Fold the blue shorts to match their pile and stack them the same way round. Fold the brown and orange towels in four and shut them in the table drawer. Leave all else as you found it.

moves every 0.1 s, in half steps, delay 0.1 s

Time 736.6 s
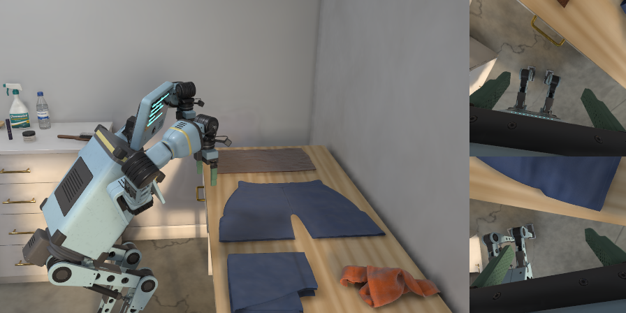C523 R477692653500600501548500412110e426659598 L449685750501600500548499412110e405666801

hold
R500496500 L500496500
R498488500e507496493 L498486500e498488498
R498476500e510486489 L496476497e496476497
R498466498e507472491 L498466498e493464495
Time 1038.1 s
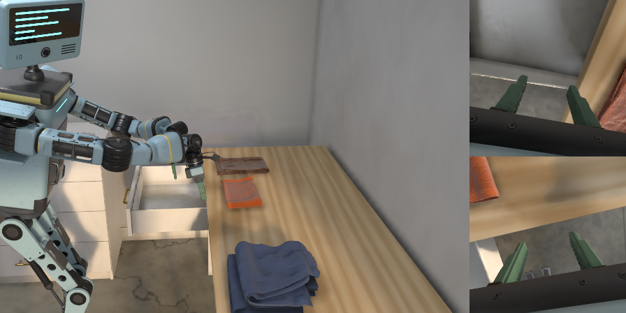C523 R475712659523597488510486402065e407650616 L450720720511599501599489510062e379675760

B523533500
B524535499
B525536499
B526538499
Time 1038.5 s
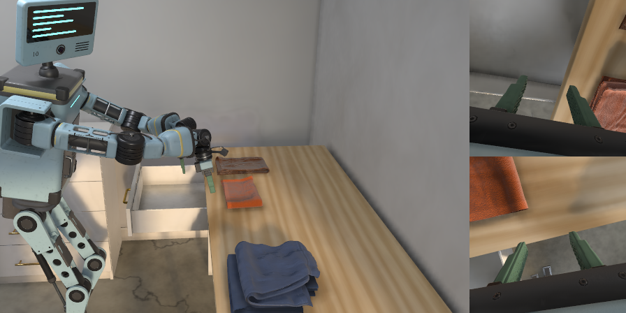C523 R484712674523597488510485402065e415650631 L459720736511599501599489509062e388675776

B526538500
B525537500
B525537499
B524536499
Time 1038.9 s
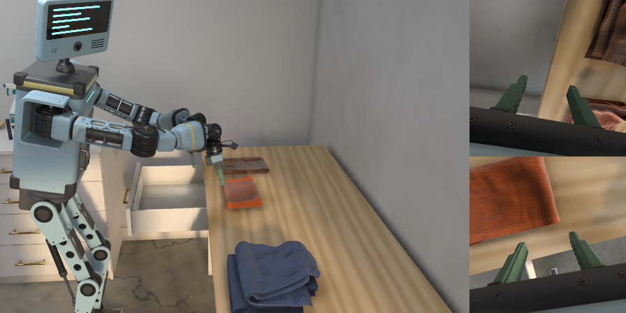C523 R493712692523597488510485402065e425650649 L468720754511599501599489509062e397675793

B523534499
B522532500
B520529500
B518526500
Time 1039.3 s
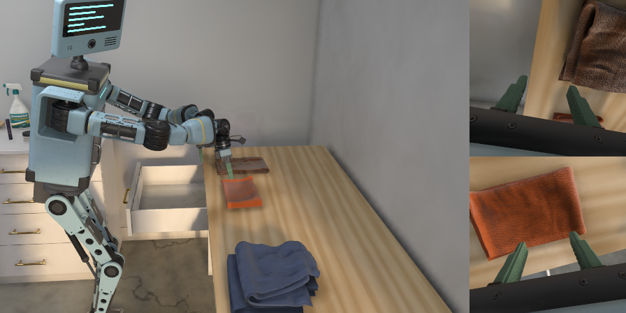C523 R501712707523597488510485402065e433650664 L477720769511599501599489509062e405675808

B515522499
B512518499
B510514500
B507511500
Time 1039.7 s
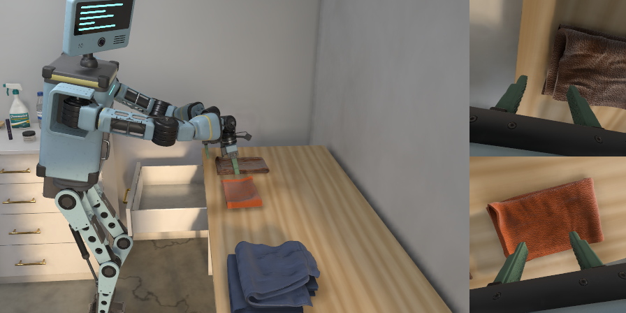C523 R507712717523597488509485402065e437650672 L482720778511599501599489509062e410675817

B504506500
hold
hold
R498514514501498494500 L500508498
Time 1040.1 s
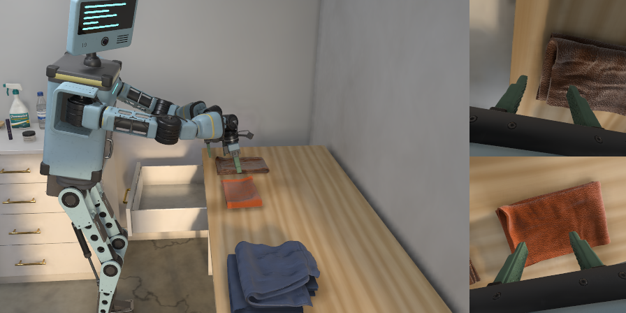C523 R508712719523597488509485402065e438650674 L483720781511599501599489509062e411675819

R499528534502498488500 L504520503
R499536544500498486500 L505526507
R500532540500498484500 L505522505500498500500
R498532540502496484500 L504522501
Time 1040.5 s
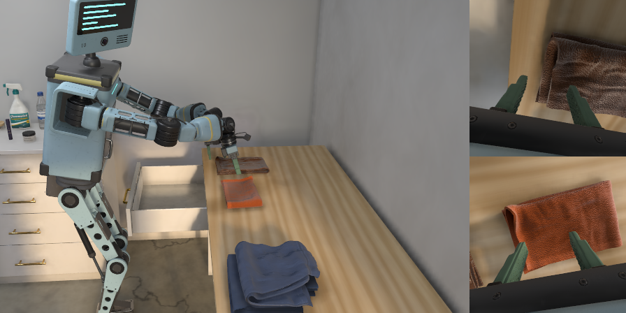C523 R508718726531594489509485402065e437654678 L484724781511599501599489509062e411676818

R498532538502496486500 L504522501
R500532538500498486500 L506522503
R500532538500498486500 L505522505
R498532524 L504522503
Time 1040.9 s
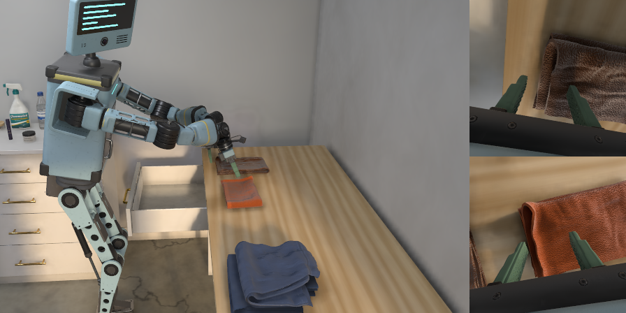C523 R507725734542590490510485402065e435659683 L485729781510599501599489510062e411677817

R499530506 L500520500
R500528498 L500518500
R500528498 L500520500
R500526500 L500520500
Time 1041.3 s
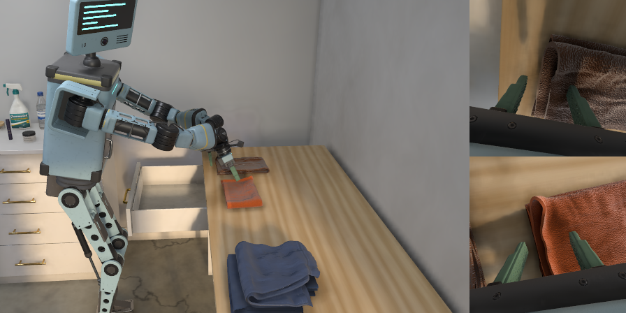C523 R507731736543590491510485402065e433662686 L486733782511599501599489510062e410678816

R500526502 L500520500
R500518500
L498508500
hold
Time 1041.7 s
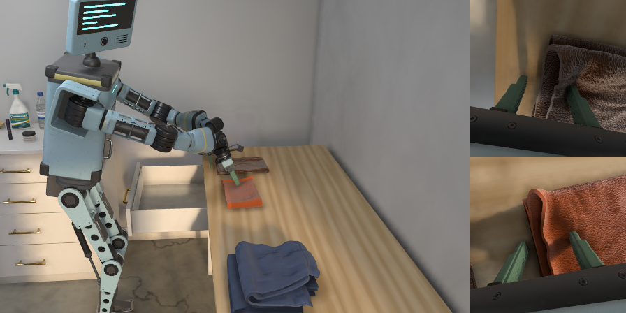C523 R507735736543590491510485402065e432663688 L486736782511599501599489510062e410678815

hold
hold
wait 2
R504500501
hold
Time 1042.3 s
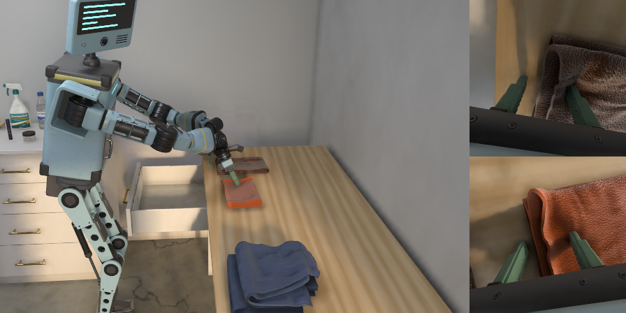C523 R507736736543590491510485402065e432663688 L486736782512599501599488510062e410679815

hold
hold
R502502502498500498500 L500506500500500498500
R502506502496500497500 L500506500501500494500
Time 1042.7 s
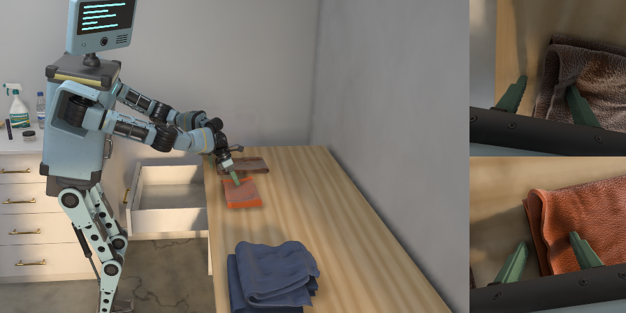C523 R507736736544589490510484402065e432663689 L486736782513599501599487510062e410679816

L498508500501500494500
hold
L500506500500500502500
hold
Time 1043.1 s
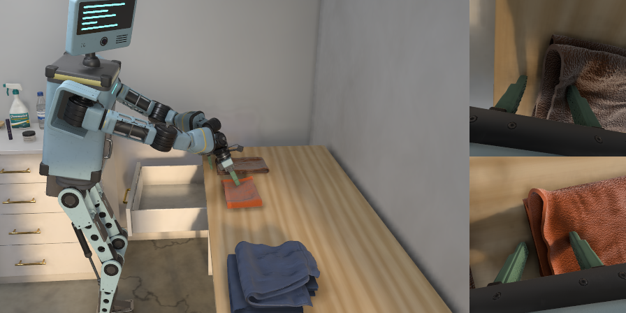C523 R507736736544589489510483402065e432663690 L486736782516599502598484510062e409680817

hold
R503504496496500501489 L504504501500500500492
R501504492494500501481 L508504501500500498484
R502502488492500499500 L510504502501500496500
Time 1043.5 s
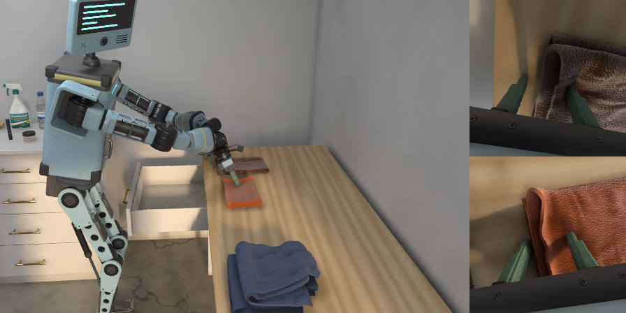C523 R507736736544589487510481402047e431663690 L487736782517598502598483510047e409680817

R502502488492500499490 L508506501501500494491
R502502488490500498490 L508506501501500494500
R502500490490500498492 L508506501501500494490
R504502488488500500500 L510504502502500490490
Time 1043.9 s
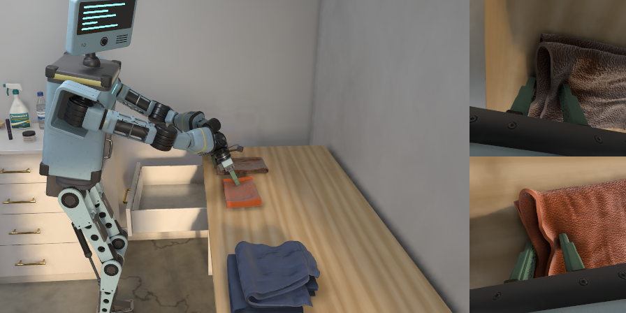C523 R507736733545587481510474404029e431663692 L489736782523597503597477510029e408680817

R503502492488500500492 L508506501502500490492
R501500494490500498500 L508506503500500486500
R501500496494500499500 L508506503500500484500
L506506503502500490500
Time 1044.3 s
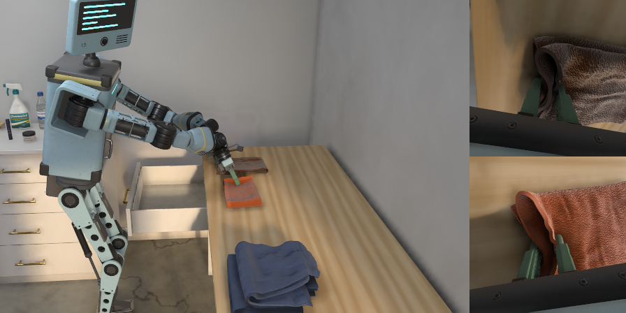C523 R508736732546585475510468406022e430663695 L490736782533594503594467510021e406682820

hold
hold
R500504500500500500490 L500506500500500500490
R500504500500500500490 L500506500500500500490
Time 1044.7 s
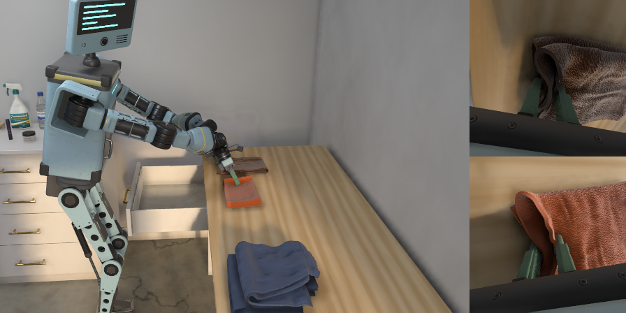C523 R508736732546585475510467406021e430663695 L491736782535594504593465509018e406682820

hold
hold
R500502500500500500492 L500506502500500502492
R500502500500500500492 L500506502500500502492
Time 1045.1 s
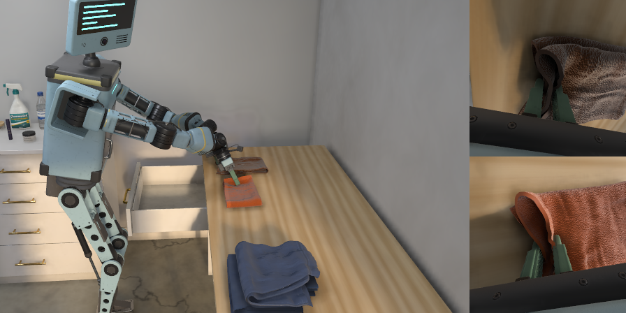C523 R508736732546585475510467406014e430663695 L491735782535594503593465509012e406682820

R502504500500500502493 L500506502500498502494
R502504502500500502493 L500508502500498502494
R500502502500500500494 L500508502500500500494
hold
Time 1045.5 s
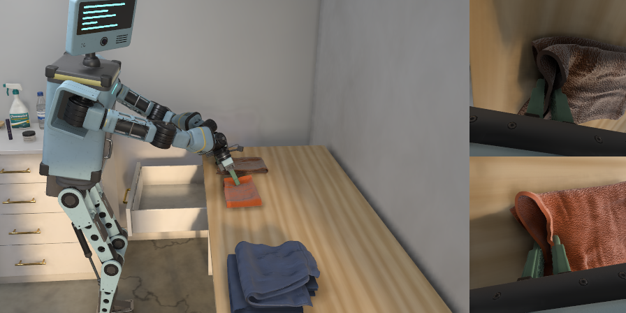C523 R508736732546585475510467406013e430663696 L491735782535594503593465510011e406682820

hold
hold
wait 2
R502490498504500501500 L503494505501500506500e505498491
R501474494508500501500e521482457 L505478505500500510500
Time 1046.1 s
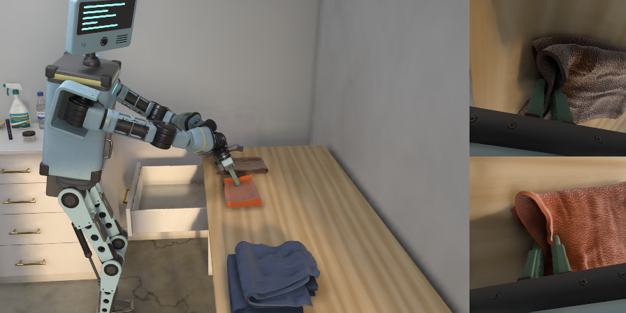C523 R508735732546586475510468406013e431663694 L491735782534594503594466509011e406682820

R502464488508500501500 L508468501500498512500
R502464488508500501500 L508462499500498510500
R499466492508500501500 L506464501498500510500
R501466492508502501500 L508464501498500510500
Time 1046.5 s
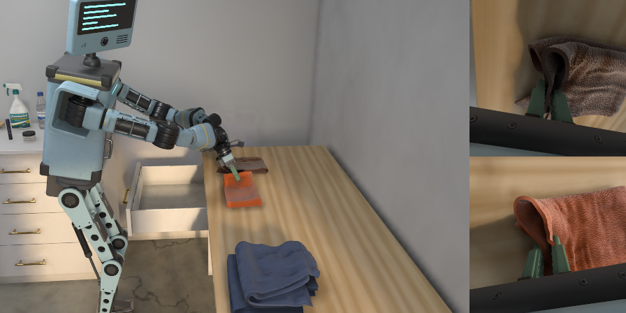C523 R508727729545587481510474404013e435659683 L492727782526597503596474510010e410677818

R501466492508502501500 L508464501498500510500
R500470490508500501500 L506466501498500510500
R499482494 L502480500
R500494500 L500494500
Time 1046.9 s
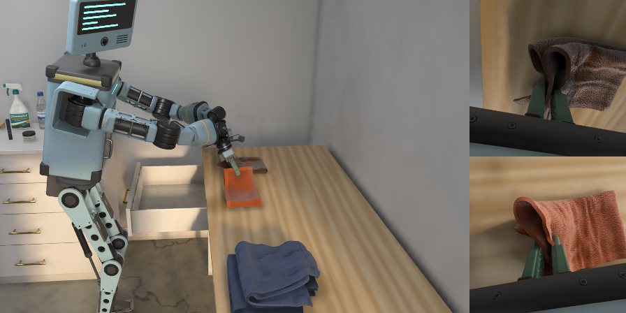C523 R508720728545588485510478403012e436656677 L494720782520598502597480510010e414673816

hold
L500500500500500502500
hold
hold
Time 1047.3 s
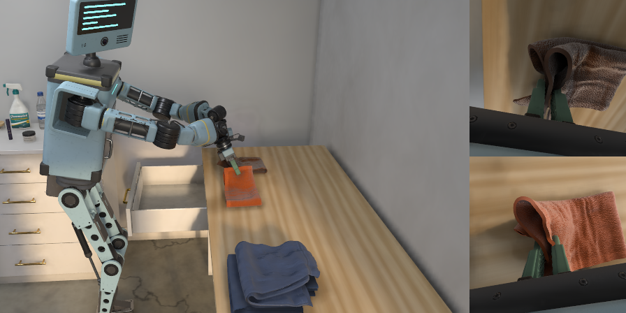C523 R508720728545588485510478403013e436656677 L494720783520598502598480510010e414672816

L500502500
hold
hold
R498502500
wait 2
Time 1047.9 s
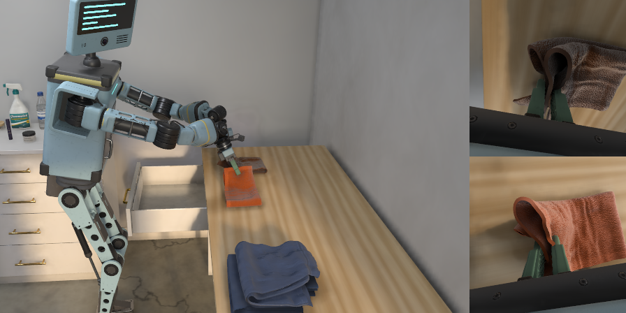C523 R508721728544588485510478403012e436656677 L494720783520598502598480510010e414672816

hold
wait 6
R501482492502500500500 L506480501
R500462484504500501500 L512462502500500502500
R501452480506502501500 L514452500499500504500
